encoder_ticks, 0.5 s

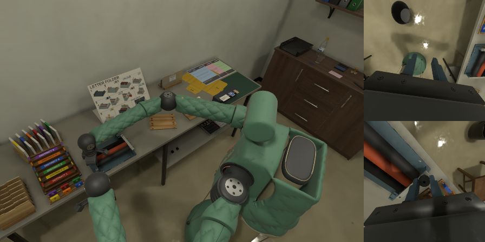R joints 89 -9 -95 62 -89 85 -148, 802 348 909, 0 0 -100, -64 77 0, 27. L joints 98 95 -79 128 -79 105 89, 485 549 1109, -1 0 -100, 81 -59 -1, 38. Torso joints 634. Base. Camera 107 756 2052, 29 -63 -72, -86 -50 9
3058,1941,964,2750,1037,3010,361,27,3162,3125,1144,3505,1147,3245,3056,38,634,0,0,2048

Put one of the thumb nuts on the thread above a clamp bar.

3049,1939,960,2745,1031,2999,353,0,3162,3125,1144,3505,1147,3245,3056,38,634,0,0,2048
